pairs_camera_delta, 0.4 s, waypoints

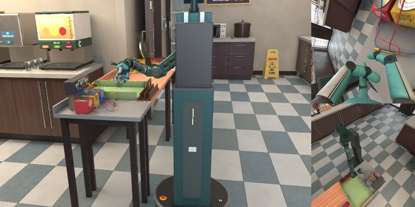R -249 -155 2024, -21 82 -53, 19 56 80, 29, tips 0 29 107, 18 10 152, -17 10 152. Base. Camera 645, -2 -95 -30

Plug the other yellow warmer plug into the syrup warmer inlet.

position x=+0 y=+0 z=+0 thumb thumb_x=+0 thumb_y=+0 thumb_z=+0 index index_x=+0 index_y=+0 index_z=+0 middle middle_x=+0 middle_y=+0 middle_z=+0 | base forward=+72 left=+6 turn_left=+9.9
